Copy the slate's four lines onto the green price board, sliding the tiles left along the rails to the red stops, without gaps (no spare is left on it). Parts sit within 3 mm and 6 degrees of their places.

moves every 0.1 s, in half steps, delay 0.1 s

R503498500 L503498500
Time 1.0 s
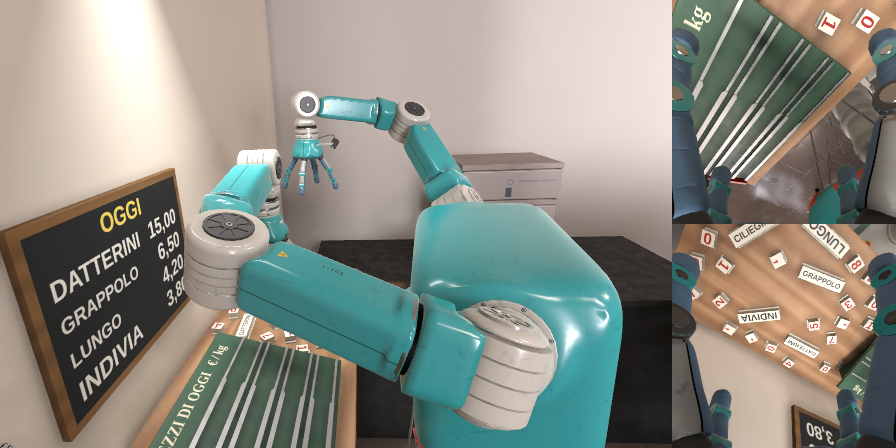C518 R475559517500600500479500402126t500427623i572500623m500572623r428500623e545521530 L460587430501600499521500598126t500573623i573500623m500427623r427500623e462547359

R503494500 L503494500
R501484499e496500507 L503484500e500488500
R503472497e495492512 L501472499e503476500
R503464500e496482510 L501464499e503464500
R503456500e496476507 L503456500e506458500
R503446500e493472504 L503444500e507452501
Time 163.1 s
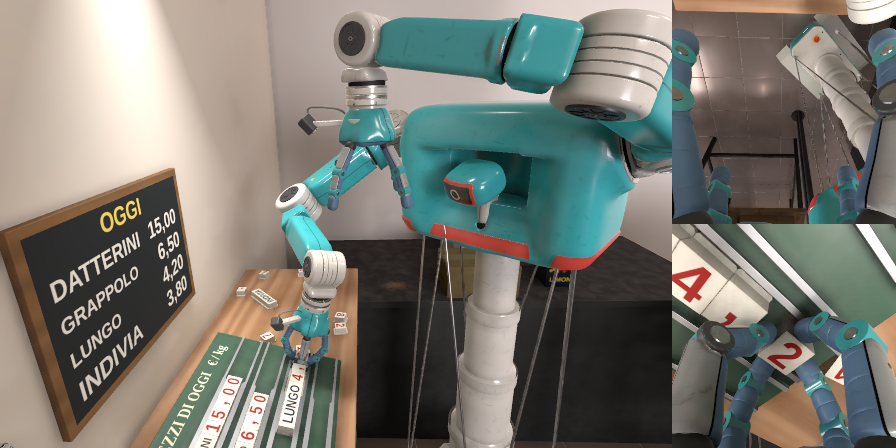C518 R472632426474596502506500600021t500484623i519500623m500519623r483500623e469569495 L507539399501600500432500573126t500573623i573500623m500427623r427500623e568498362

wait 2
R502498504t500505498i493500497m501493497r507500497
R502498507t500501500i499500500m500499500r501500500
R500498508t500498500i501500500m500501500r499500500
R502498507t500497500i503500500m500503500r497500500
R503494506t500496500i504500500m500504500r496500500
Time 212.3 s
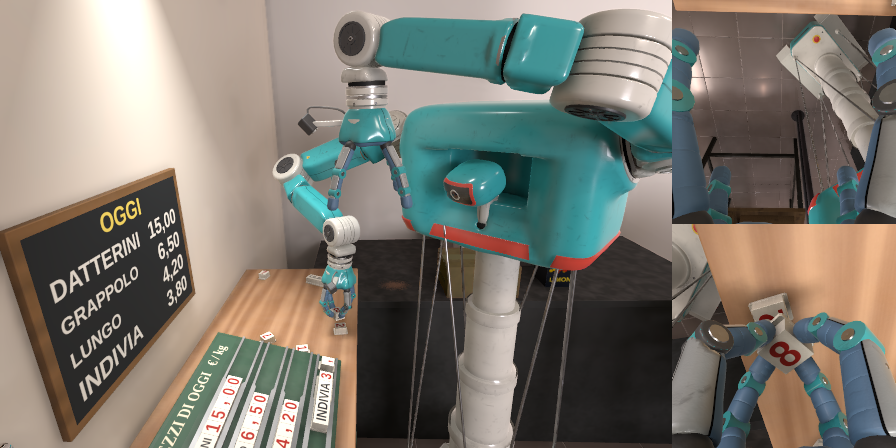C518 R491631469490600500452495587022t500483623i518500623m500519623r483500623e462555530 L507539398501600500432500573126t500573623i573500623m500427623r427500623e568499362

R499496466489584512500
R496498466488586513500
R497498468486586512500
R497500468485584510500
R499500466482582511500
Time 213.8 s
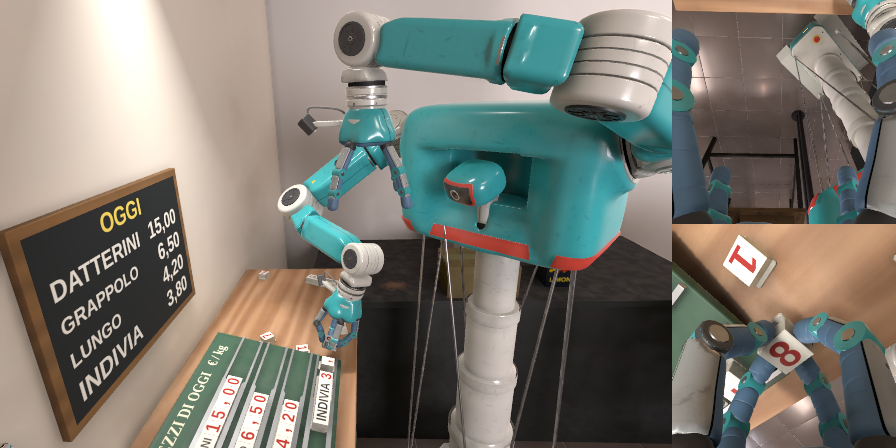C518 R487633442464593503593536496022t500483623i518500623m500519623r483500623e469571502 L507539398501600500432500573126t500573623i573500623m500427623r427500623e568499362

hold
R501498501499500499500
hold
hold
hold
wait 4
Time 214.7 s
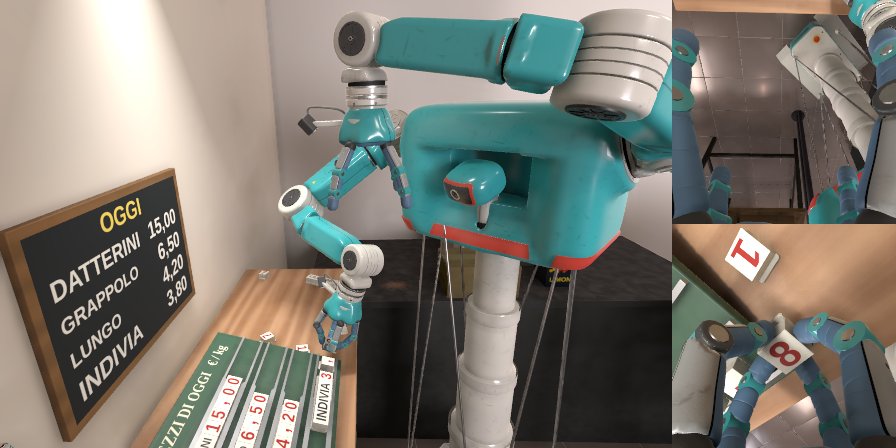C518 R487634441464593502593536495022t500483623i518500623m500519623r483500623e469571501 L507539398501600500432500573126t500573623i573500623m500427623r427500623e568498362

R498500493
R497502483500502503500
R498504473
R499506469
R499502466
R502502466m501485493r510500495
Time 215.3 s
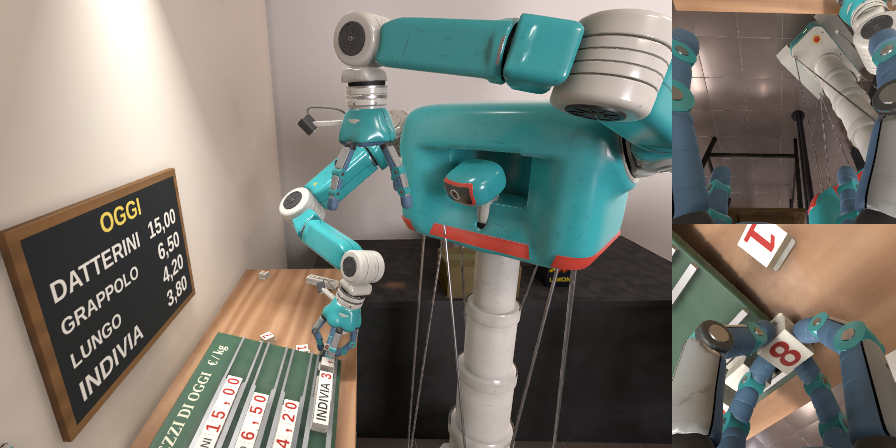C518 R486635436463593503593537494022t500483623i518500623m500519623r483500623e471572496 L507539398501600500432500573126t500573623i573500623m500427623r427500623e568498362

R502502466500500494500
R500502467500500489500
R496502472499500486500m501485493
R494502480499500486500m501485493r510500496
R495502490m501485493
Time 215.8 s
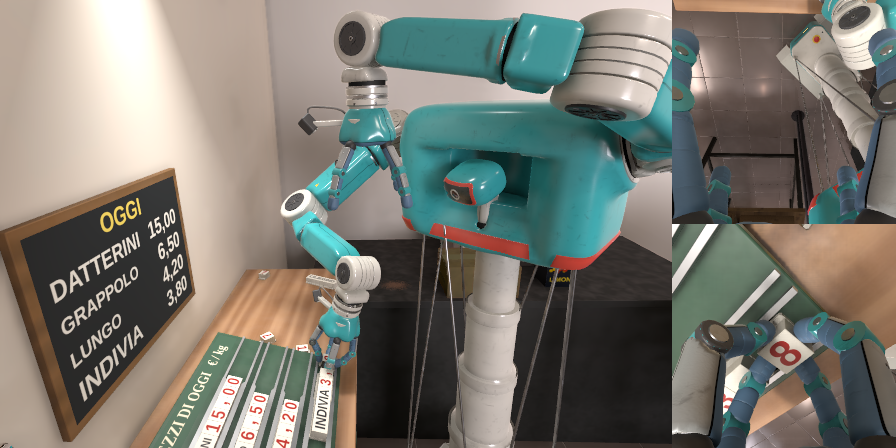C518 R486635427469595502595531494022t500483623i518500623m500519623r484500622e472572491 L507539399501600500432500573126t500573623i573500623m500427623r427500623e568498362

R498502496500500497500m502485493
R500500500m502485493
Rm502485493
Rt500508496i489500495m501489495r508500496
R500500506t500503499i496500499m500496499r503500499
R500500508t500499500i501500500m500501500r499500500
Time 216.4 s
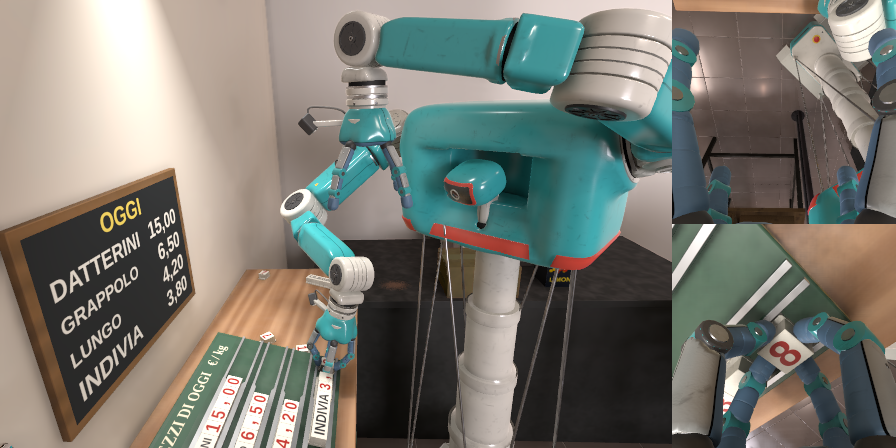C518 R485636425473596502596527494022t500483623i518500623m500519623r483500623e472572491 L507539399501600500432500573126t500573623i573500623m500427623r427500623e568498362

R500500508t500498500i502500500m500502500r498500500
R500498508t500497500i503500500m500503500r497500500
R502496507t500496500i504500500m500504500r496500500
R502490504t500488500i511500500m500513500r488500500
R503480503t500481500i519500500m500519500r481500500
